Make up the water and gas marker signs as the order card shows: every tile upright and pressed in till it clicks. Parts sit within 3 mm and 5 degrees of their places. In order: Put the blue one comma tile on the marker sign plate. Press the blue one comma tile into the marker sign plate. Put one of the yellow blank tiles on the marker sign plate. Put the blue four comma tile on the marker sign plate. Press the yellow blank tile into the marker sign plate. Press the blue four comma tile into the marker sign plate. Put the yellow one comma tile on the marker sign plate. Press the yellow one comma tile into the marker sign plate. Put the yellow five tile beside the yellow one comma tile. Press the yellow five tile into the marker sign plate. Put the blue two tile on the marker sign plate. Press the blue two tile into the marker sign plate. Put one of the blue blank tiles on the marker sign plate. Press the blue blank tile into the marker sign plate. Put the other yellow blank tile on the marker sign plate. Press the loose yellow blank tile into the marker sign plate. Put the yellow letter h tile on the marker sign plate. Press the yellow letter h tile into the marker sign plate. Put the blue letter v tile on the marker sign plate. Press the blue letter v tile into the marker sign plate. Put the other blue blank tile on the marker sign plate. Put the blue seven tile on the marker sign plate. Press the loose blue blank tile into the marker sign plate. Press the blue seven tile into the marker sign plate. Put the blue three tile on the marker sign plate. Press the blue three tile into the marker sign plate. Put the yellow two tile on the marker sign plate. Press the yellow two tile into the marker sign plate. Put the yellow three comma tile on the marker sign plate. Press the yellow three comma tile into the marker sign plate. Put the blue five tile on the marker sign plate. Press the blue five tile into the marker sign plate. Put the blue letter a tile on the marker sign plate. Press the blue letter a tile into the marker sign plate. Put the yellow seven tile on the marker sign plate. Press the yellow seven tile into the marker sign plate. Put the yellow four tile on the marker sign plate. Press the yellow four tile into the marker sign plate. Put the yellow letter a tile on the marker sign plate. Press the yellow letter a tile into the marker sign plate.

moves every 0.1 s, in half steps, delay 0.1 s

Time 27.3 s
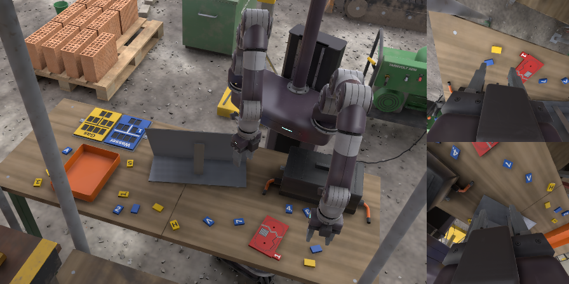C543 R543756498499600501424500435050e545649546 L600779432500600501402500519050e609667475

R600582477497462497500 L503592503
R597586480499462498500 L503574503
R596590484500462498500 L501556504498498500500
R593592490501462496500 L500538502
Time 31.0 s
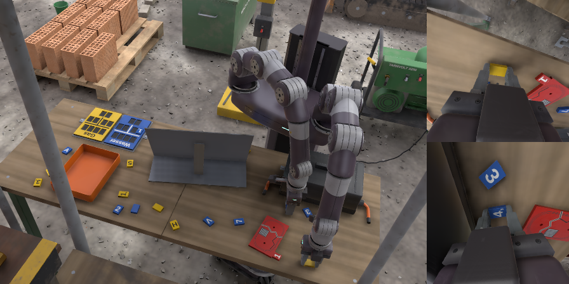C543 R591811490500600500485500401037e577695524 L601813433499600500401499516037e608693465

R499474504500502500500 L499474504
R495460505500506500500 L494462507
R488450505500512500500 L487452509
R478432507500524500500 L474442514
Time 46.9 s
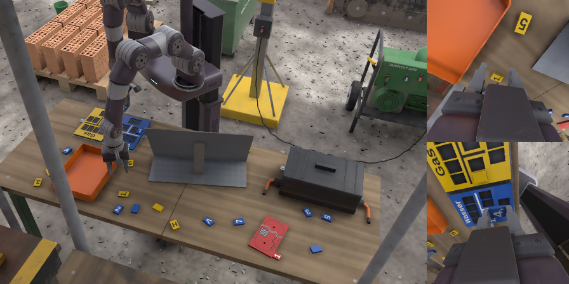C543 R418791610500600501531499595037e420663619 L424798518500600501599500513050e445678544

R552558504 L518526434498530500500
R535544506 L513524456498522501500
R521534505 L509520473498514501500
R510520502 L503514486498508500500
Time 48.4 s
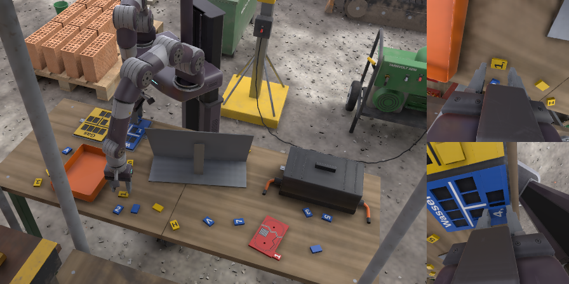C543 R429805610500600500531500595037e430678609 L428806504500600500600500492050e449689534

hold
L500496502
hold
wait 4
R503508503
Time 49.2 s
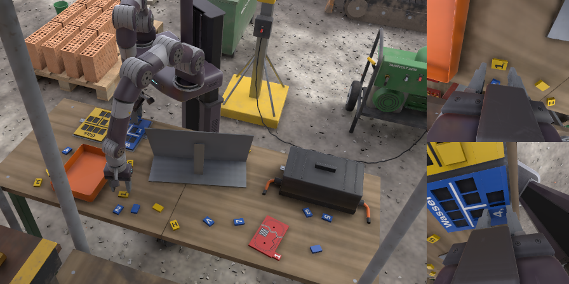C543 R429805610500600500531500595037e430678609 L428806504500600500600500492050e449689534

R506516501
R504518501
R501516502
R501514502
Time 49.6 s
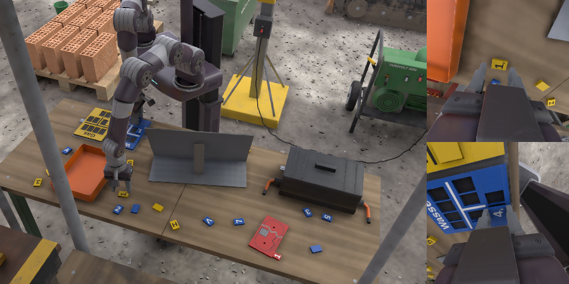C543 R429808610500600500531500595037e430681608 L428806504500600500600500492050e449689534

R501510502500500500510
R501506502500500498508
R501500502
R499488504498500500500
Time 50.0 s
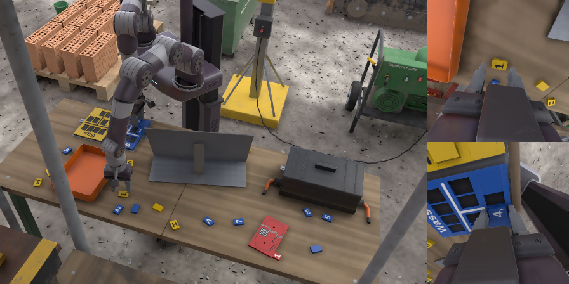C543 R430810610500600500531500595045e430684607 L428806504500600500600500492050e449689534

R497478503 L500498502
hold
hold
hold
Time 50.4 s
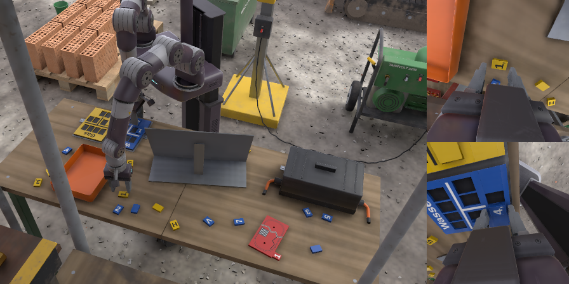C543 R429807610500600500531500595045e430681608 L428806504500600500600500492050e449689534

R500500502500500500479
hold
hold
R501498502
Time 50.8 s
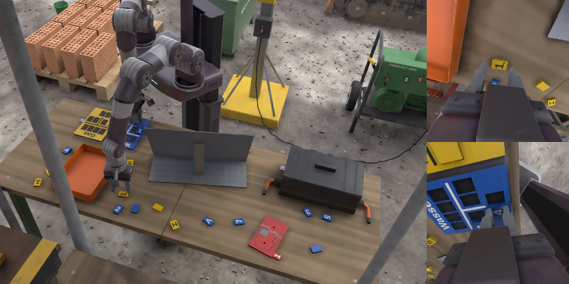C543 R429808610500600500531500595024e430681608 L428806504500600500600500492050e449689534

R501502502
R501508502
R500514502
R500514502
R500514502
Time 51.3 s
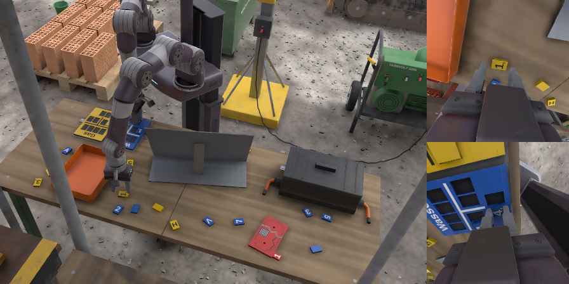C543 R429809610500600500531500595024e430682607 L428806504500600500600500492050e449689534

hold
hold
hold
R500506502 L504510501
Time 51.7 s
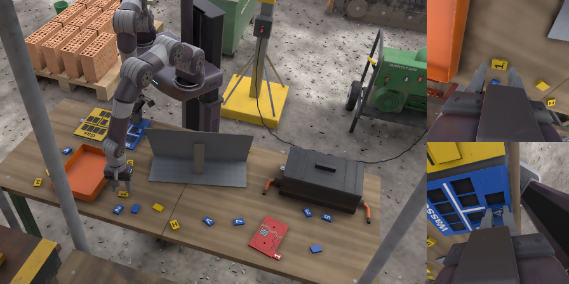C543 R429809610500600500531500595024e430683607 L428806504500600500600500492050e449689534

R499498504 L506522501498498500500
R493484504 L506526501
R484468506500500500526 L501522502
R464462512 L501514504
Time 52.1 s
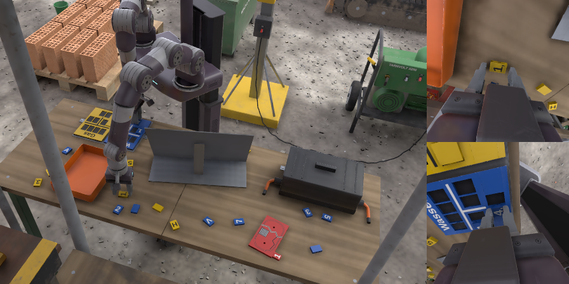C543 R428807610500600500531500595024e429681608 L429811503500600500600500493050e449692533

R444462519 L501506502
R421462530 L501502502
R408460540 L500500502500500500476
R412450557
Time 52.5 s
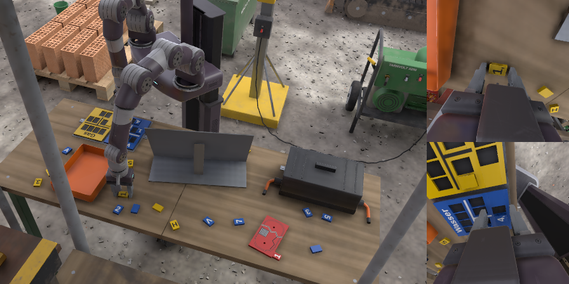C543 R415799615501600499531500595050e418673614 L429813504500600500600500493050e449694533

R425440572
R434438585
R439444590 L501496504
R442458589 L501486502
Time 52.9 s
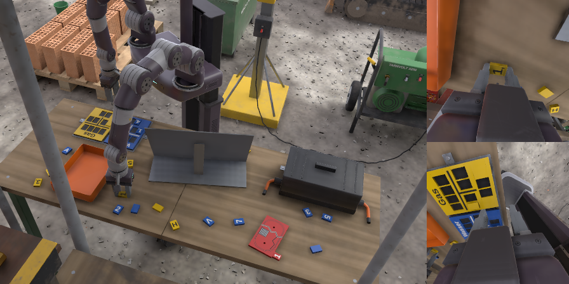C543 R399787631501600499531501595050e403662631 L429813504500600500600500493037e449694533

R446474586 L499474504
R455488578 L495466513500498500500
R462496565 L489460528500494500500
R470502546 L480454549500486500500
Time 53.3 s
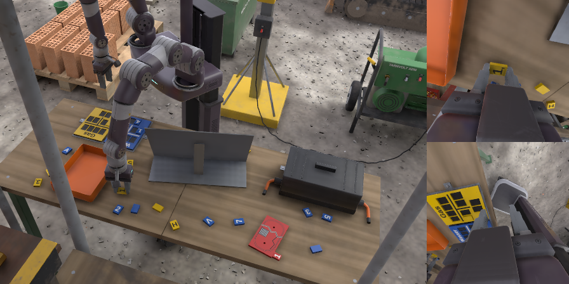C543 R389783648500600499531500595050e394656649 L428807505500600500600500494037e449690534

R480508530 L471450569500480500500
R488508516 L460448591500472500500
R496504507 L451448608502464500500
L447456617502460500500
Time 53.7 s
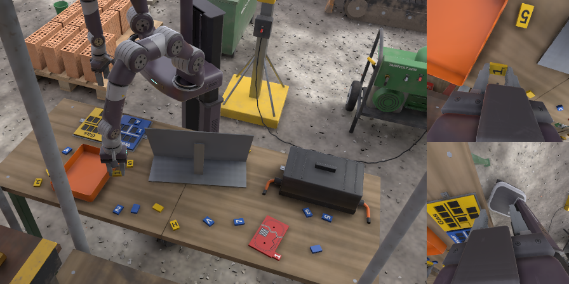C543 R386785654500600500531500595050e393659656 L421797521500600498599500511037e445679544

L446468621502458499500
Re446498483 L444482622502456499500
R500500500 L443490624502456500500
L443494624501458502500
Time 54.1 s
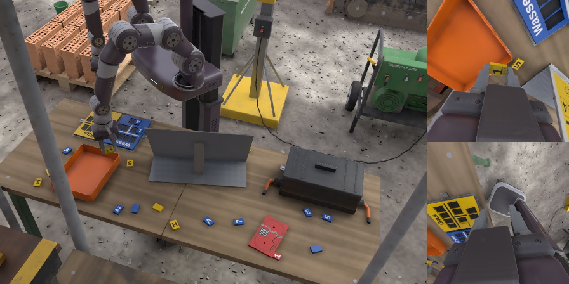C543 R386785654500600500531500595050e395659656 L409791546501600499591500541037e437671561

L445498625502458500500
L445510625502458500500
L447520625502458500500
L446526623501458502500
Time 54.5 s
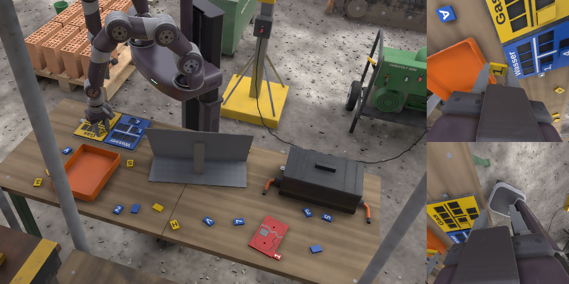C543 R386785654500600500531500595050e395659656 L397792572501600499575500566037e429671578

L446530621501458502500
L452532614502458500500
L456532605502458500500
L462530588501462502500
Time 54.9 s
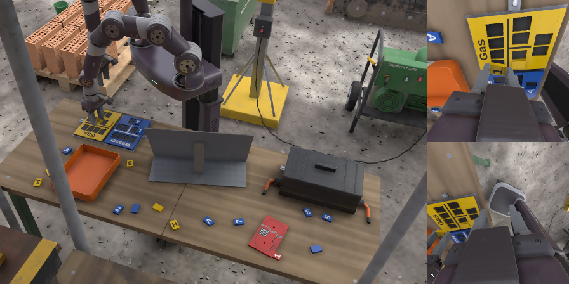C543 R386785654500600500531500595050e395659656 L387799597501600499551500586037e422679594

L471528569501470502500
L480524549501478502500
L486520534501486502500
L493516519
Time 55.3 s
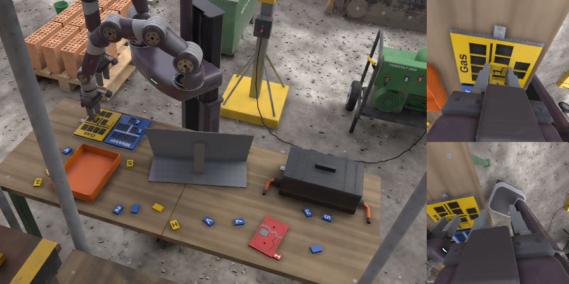C543 R386785654500600500531500595050e395659656 L381804610500600499533501594037e419687604

L498510508500498500500
L500502502500498500500
hold
L502498499
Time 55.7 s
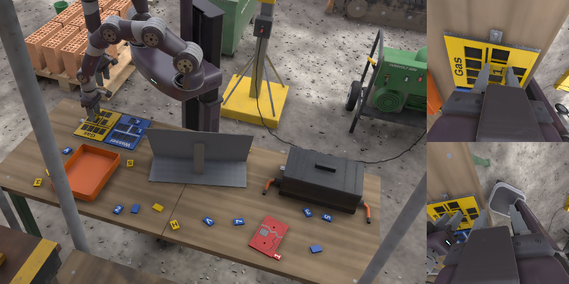C543 R386785654500600500531500595050e395659656 L380806612500600499531500595037e418690606

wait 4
R504498499 L504498499
R505496497 L505498497
hold
hold
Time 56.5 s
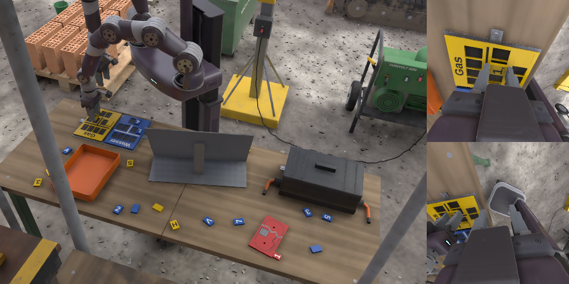C543 R386785654500600500531500595050e395659656 L381806612500600499531500595037e418690606

hold
hold
hold
hold
L506506501
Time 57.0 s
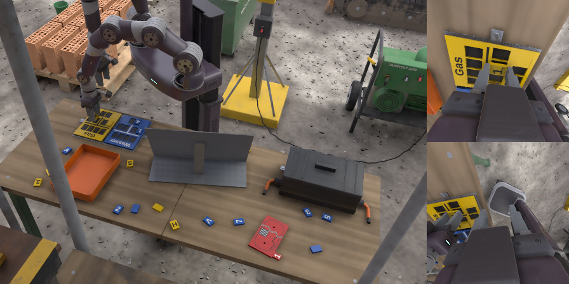C543 R386785654500600500531500595050e395659656 L380806612500600499531500595037e418690606

L506514501502498500500
L506518501
L502516500
L502514500
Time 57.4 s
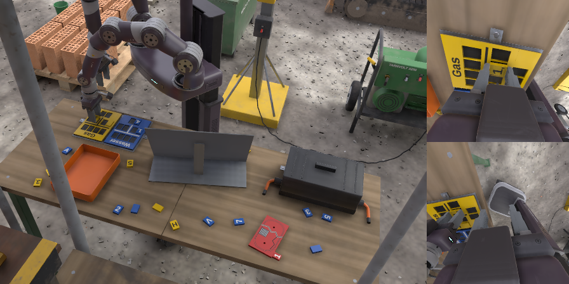C543 R386785654500600500531500595050e395659656 L381809612500600500530500595037e417692606

L502510500500500502510
L502504500500500502508
hold
L502488500
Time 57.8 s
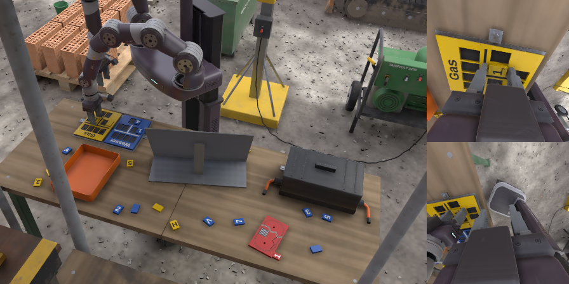C543 R386785654500600500531500595050e395659656 L381811612500600500530500595045e417694606

L500478500
L500482500
hold
hold
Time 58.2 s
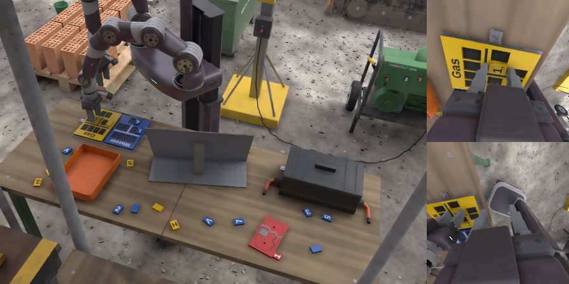C543 R386785654500600500531500595050e395659656 L381809612499600500530500595045e418692606

L502500499500500500479
hold
hold
hold
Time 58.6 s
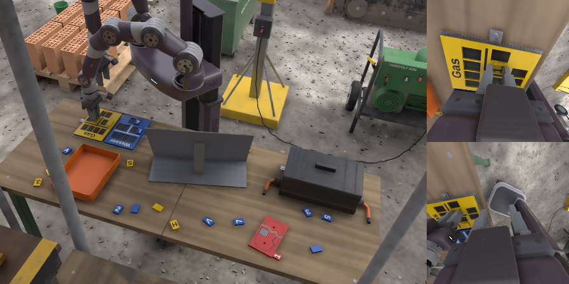C543 R386785654500600500531500595050e395659656 L381809612500600500530500595024e417692606

L504500501
L504508501
L502518500
L502522500
L502530499
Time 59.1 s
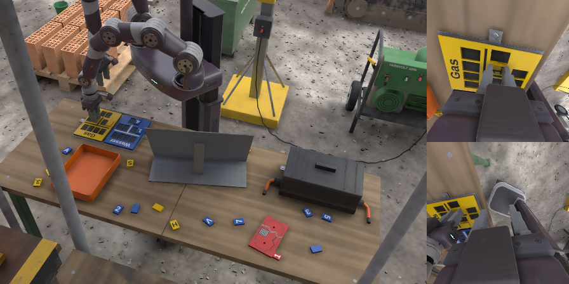C543 R386785654500600500531500595050e395659656 L381810612500600500530500595024e417693606

L502532499
hold
hold
L502514499
